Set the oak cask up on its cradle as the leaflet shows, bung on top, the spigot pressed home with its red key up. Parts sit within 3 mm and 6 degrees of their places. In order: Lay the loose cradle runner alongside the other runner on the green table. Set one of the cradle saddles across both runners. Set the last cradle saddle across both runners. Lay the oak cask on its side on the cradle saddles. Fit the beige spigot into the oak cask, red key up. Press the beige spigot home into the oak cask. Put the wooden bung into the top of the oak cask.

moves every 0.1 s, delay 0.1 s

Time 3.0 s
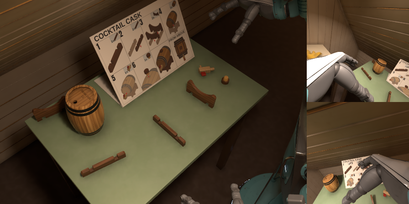C553 R551637420427560467459500591096t515488623i521606624m504606625e620630477 L533666310479552583597498525096t515512623i521394624m504394625e620675239

hold
L500499500
R500501500 L500498500e503494500
L501496500e506489500
Re501496501 L501493500e506485500
Re502495501 L501491500e505484499
R499501500e502494501 L500489499e504482499
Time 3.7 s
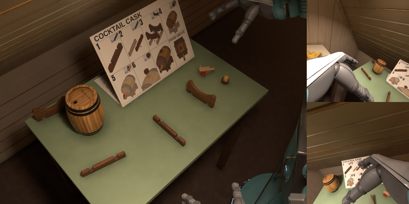C553 R551637420427559467459500591096t515488623i521606624m504606625e621628477 L533664310479552583597498525096t515512623i521394624m504394625e622669239

Re503492501 L500488499e504481498
Re503491501 L500486500e503479497
Re503490502 L500484500e502477497
Re503490502 L500483500e503475497
Re503489501 L500482500e502475497
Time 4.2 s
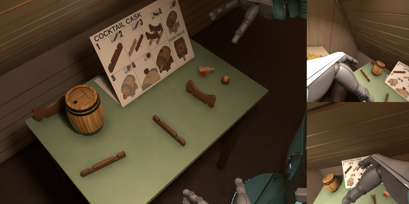C553 R550637420427559467459500591096t515488623i521606624m504606625e623623478 L533656310479552583597498525096t515512623i521394624m504394625e624658237

R500501501e503489501 L500481500e501475497
Re503489501 L500480500e501475497
R500501500e502489501 L500478500e500475497
Re501489500 L500478500500500501500e500475497
Re502488500 L500478500e500474497
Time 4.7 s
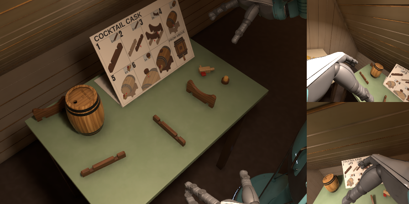C553 R550637420427560467459500591096t515488623i521606624m504606625e624618478 L534645310479552583597498525096t515512623i521394624m504394625e624644236

Re502488500 L500480500e500474497
Re502488500 L500481500e500474497
Re502488500 L500480500e500474497
Re502488499 L500479500e499474497
Re501488499 L500479500e499474497
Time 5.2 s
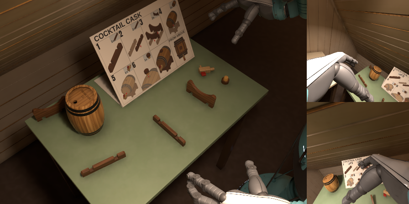C553 R550637420427560467459500591096t515488623i521606624m504606625e625611478 L534634310479551583597499525096t515512623i521394624m504394625e624630234

R500500500e501487499 L499479500e499473497
Re501487499 L499479500e500472498
Re501488499 L500480500e500474498
Re500488499 L500482501e500475498
Re500488498 L500483500e500475498
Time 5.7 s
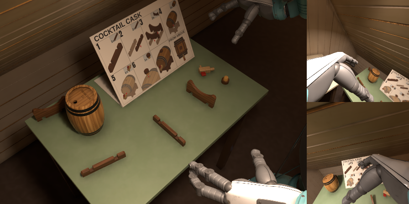C553 R550637420427560467459500591096t515488623i521606624m504606625e625604477 L533623310479551583597499525096t515512623i521394624m504394625e623616233

Re500490499 L500485500e500478499
R500499500e500492499 L500487500e500482499
Re500494499 L499488500500500499500e499485499
R500499500e500494499 L499489500e499487500
Re500495499 L500492500e500490500
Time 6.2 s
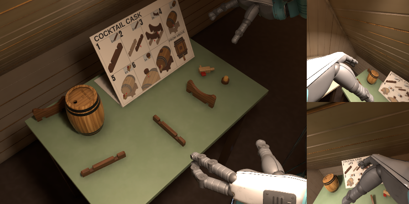C553 R550637420427560467459500591096t515488623i521606624m504606625e625600477 L533615310479552583597498525096t515512623i521394624m504394625e623607232

L500494500e501492500
L500495500e501493500
R500499500 Le501495500
hold
hold
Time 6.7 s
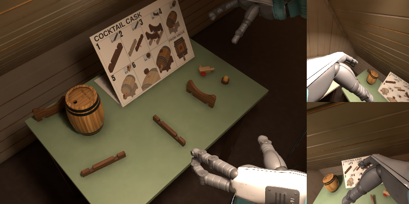C553 R550637420427559467459500591096t515488623i521606624m504606625e625599477 L533613310479552583597498525096t515512623i521394624m504394625e623603232

R501507506500501499500e501509503 L498504504498502501500
R501515512500502498500e502521508 L495508508495504503500
R501524520501504496500e504535512 L492512513493506504500
R501532527501505495500e508542514 L490516516490508505500
R501539532501506494500e513536514 L489520519488509506500
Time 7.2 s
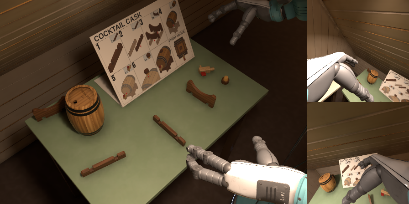C553 R551645426428563470463501593096t515488623i521606624m504606625e627612481 L531617314483557580598504518096t515512623i521394624m504394625e616605232

R502541534501506494500e516524512 L488522521488510507500
R502542534502506494500e515518510 L488525522488511508500
R502542534502507494500e513515508 L488526523488512509500
R502542534501507493500 L489528524489512509500
R502542534501506493500 L490531524490512509500
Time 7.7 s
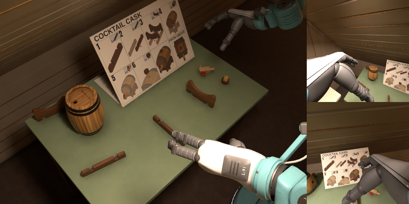C553 R552668445433571480474503597096t515488623i521606624m504606625e635623486 L525631325488572568598520495096t515512623i521394624m504394625e598612235

R502543534501506494500 L490535524491511510500
R502543535502507494500e506513502 L490538524491511512500
R502542534502507493500e502510500 L491542523492510513500
R501542534501507493500e501512499 L492546520493508513500
R502542534501506494500e500514498 L493549515493505513500
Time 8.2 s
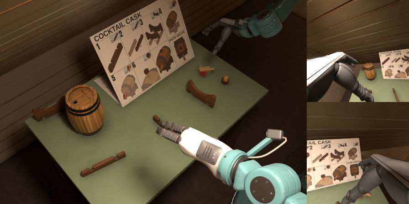C553 R553691463441580489486503599096t515488623i521606624m504606625e638630487 L519652337485580558588537472096t515512623i521394624m504394625e584625240

R502542534501506494500e497513497 L494551508493502513500
R502539531501506494500 L497552499493499512500
R501533527501505495500 L499551491492497511500
R501524520501504496500 L501549485491495510500
R501516513501503497500 L504547480491493508500
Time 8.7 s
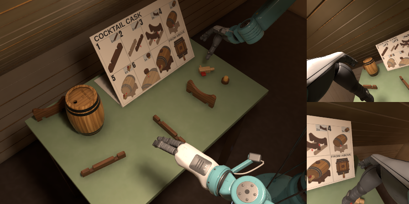C553 R554712480449586496497502600096t515488623i521606624m504606625e636637485 L517679338468582547579550465096t515512623i521394624m504394625e583637242

R500508507 L507545475490492506500
L509542472489492504500
R500500500 L510537473489492503500
L509531476490493502500
L507523482493495502500
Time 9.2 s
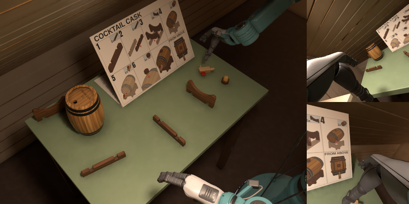C553 R555715483450587498499502600096t515488623i521606624m504606625e636638485 L521702324456586526579551467096t515512623i521394624m504394625e587643242

L504515488495496501500
L502508494
L501503498
hold
hold
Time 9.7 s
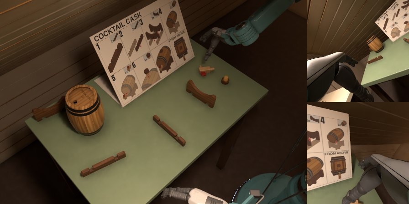C553 R555715483450587498499502600096t515488623i521606624m504606625e636638485 L522708319454587519580550468096t515512623i521394624m504394625e588644241

L500500500
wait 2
B501502498
B503507493
B506515485
B510523477
B514531470
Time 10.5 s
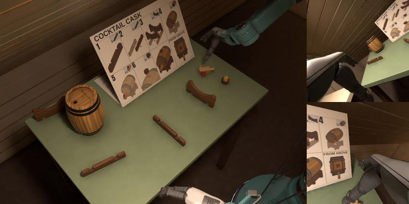C553 R555715483450587499502502600096t515488623i521606624m504606625e637638481 L518708320454587520579550465096t515512623i521394624m504394625e578644240

B517538463
B520543457
B522548451
B525553446
B527557443
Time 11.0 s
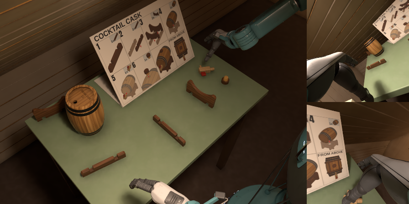C553 R558715481451587508518502598096t515488623i521606624m504606625e638638465 L495708326458587528573550453096t515512623i521394624m504394625e538644238

B528559441
B529560439
B530561437
B529561438
B528560439
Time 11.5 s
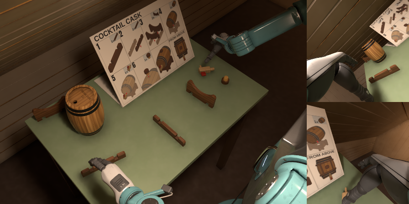C553 R561715477454587519541502591096t515488623i521606624m504606625e635638443 L463708342466587537559550437096t515512623i521394624m504394625e485644246

B528558442
B526555445
B524550449
B521545454
B518540460
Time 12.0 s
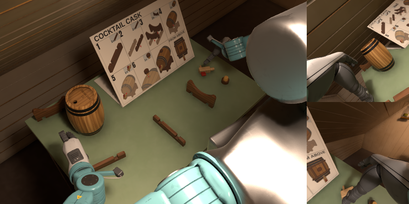C553 R562715473459587528559502581096t515488623i521606624m504606625e628638425 L438708362475587543545550426096t515512623i521394624m504394625e440644263

B515534466
B512527473
B508519480
B505511488
hold
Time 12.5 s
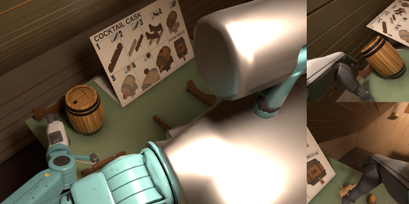C553 R563715471462587533568502574096t515488623i521606624m504606625e624638417 L428708374480587546536550421096t515512623i521394624m504394625e422644274

hold
hold
hold
hold
L503501498499500498500t500497501i500503501m500503500
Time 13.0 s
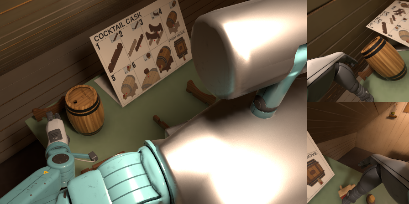C553 R564715471462587533568502574096t515488623i521606624m504606625e624638417 L428708375480587546536550421096t515512623i521394624m504394625e422644274

L507502495497500495500t500492501i500508501m500509500
L512503492495501491500t500489501i500511501m500512500
L515505491494501489500t500489500i500512500m500512500
L518506489493501487500t500489500i500511500m500512500
L520506487492500485500t500488500i500511500m500512500
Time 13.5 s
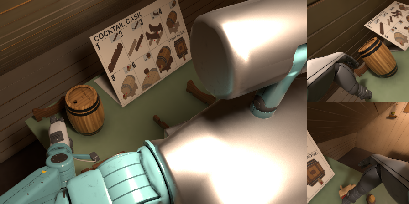C553 R564715471462587533568502574096t515488623i521606624m504606625e624638417 L434710371492592539542538418078t515500624i521408625m504407625e421640273

L520506486492500484500t500487500i500512500m500512500
L520507487492501485500t500488500i500511500m500512500
L520508487492501485500t500489500i500511500m500512500
L520508487492501485500t500491500i500505500m500505500
L519509488492501486500t500498500i500505500m500504500
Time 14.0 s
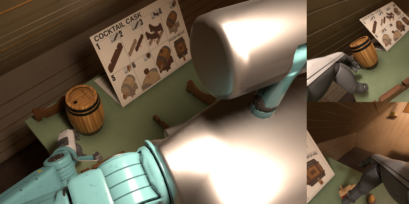C553 R564715471462587533568502574096t515488623i521606624m504606625e624638417 L445714363519595525548513413043t515483624i521425626m504425625e420636272

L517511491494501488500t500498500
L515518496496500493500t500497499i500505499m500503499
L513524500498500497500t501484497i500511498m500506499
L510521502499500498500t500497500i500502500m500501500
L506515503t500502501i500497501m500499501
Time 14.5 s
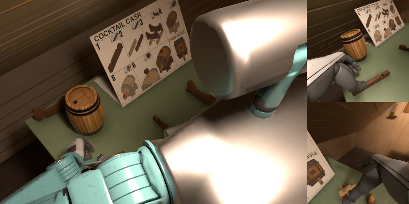C553 R564715471462587533568502574096t515488623i521606624m504606625e624638417 L454723360533593517548499412026t516473623i521433624m504430625e422643273

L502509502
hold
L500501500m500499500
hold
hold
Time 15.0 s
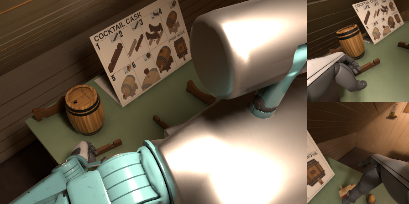C553 R564715471462587533568502574096t515488623i521606624m504606625e624638417 L455726361534593517548498412035t515478625i521428626m504428626e422646274

hold
L498499507
L496499515
L494500521
L493500524
L493500520
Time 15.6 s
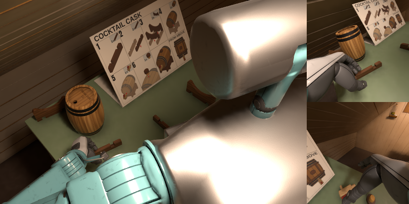C553 R564715471462587533568502574096t515488623i521606624m504606625e624638417 L454726367534593517548498412035t515478625i521428626m504427626e423650278

L495499515
L497499508500499501500
L499500503
hold
L500500500
